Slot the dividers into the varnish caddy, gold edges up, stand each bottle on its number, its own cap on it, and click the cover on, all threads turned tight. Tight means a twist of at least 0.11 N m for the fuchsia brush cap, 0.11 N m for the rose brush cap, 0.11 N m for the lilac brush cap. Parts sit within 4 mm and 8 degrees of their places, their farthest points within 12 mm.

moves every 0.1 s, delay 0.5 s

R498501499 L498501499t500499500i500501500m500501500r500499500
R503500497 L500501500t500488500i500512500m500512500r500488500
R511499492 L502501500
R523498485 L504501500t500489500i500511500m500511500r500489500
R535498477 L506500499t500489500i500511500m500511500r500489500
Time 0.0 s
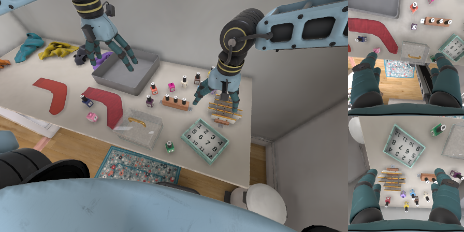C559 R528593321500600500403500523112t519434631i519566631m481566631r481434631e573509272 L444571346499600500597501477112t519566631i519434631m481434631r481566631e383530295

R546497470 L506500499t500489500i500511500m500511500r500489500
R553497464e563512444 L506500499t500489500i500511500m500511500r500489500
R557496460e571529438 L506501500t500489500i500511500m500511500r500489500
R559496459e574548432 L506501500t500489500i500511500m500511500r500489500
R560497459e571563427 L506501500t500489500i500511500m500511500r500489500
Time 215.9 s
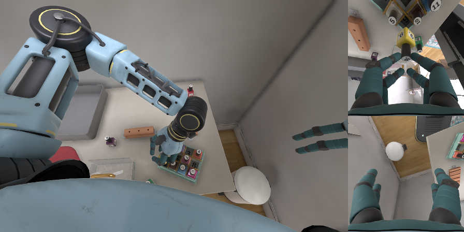C558 R592588278500600499403500523112t519434631i519566631m481566631r481434631e613553211 L479617283454586481539500408016t519516631i519484631m481489629r481510629e433541320

Lt500491497i500514495m500509497r500492497
Lt500490496i500516493m500509496r500491496
Lt500491497i500515495m500506498r500494498
Lt500493498i500512496m500501500r500499500
Lt500494498i500510496m500499500r500501500
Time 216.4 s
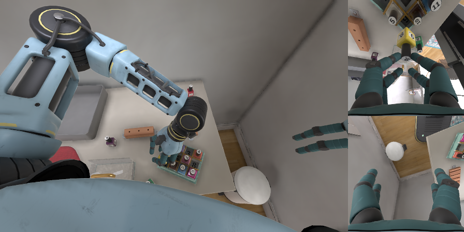C558 R592588278500600499403500523112t519434631i519566631m481566631r481434631e613553211 L479618283454586481539500408016t519516631i519484631m481487630r481512629e433541320

Lt500495499i500509497m500498501r500502501
L497507500t500497499i500506498m500496501r500504502
L498517500501501500500m500495502r500504502
L498526500i500505498r500504501
L498530501
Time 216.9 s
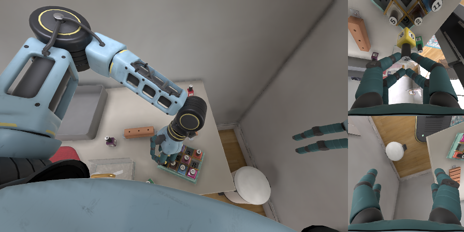C558 R592588278500600499403500523112t519434631i519566631m481566631r481434631e613553211 L479618284454586481539500408015t519516631i519484631m481492628r481506628e433541320

L498531500t500495499i500507498m500500499r500500499
L498529500t500494498i500510497m500503499r500497499
L498527500t500493498i500512496m500506498r500495499
L498525500r500495498
L497520501i500511496m500502499r500498499e525510497
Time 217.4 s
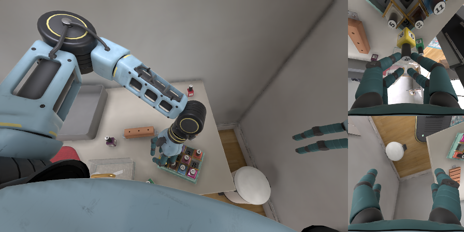C558 R592588278500600500403500523112t519434631i519566631m481566631r481434631e614553211 L479623284453586481538501408016t519516631i519484631m481488630r481511629e434543321

Lt500495498i500508497m500498500r500501500
Lt500496499i500506498m500496501r500504502
L498503500t500497499i500505498m500495502r500505502
Li500506498m500497501r500503501
Lt500496499i500507498
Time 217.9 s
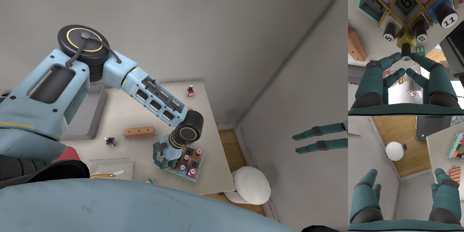C558 R592588278500600500403500523112t519434631i519566631m481566631r481434631e613553211 L479633284453586481538501407015t519516631i519484631m481492628r481507628e437549321

Lt500495498i500508497m500501499r500499499
Lt500494498i500509497m500503499r500497499
Li500510496
Lt500493498i500512496m500505499r500496499
hold
L498504501t500494498i500511496m500501499r500499499
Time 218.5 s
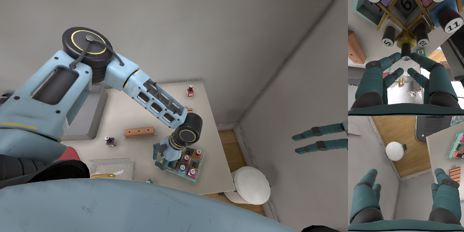C558 R592588278500600500403500523112t519434631i519566631m481566631r481434631e613553211 L479636284453586482538501407016t519516631i519484631m481487629r481511629e438550321

L498509501500501500500t500495498i500509497m500498500r500501500
L498511501t500496499i500507498m500496501r500503501
L498509500i500506498m500496502r500504502
Lt500495498i500508497m500499501r500501501
L498503500i500509497
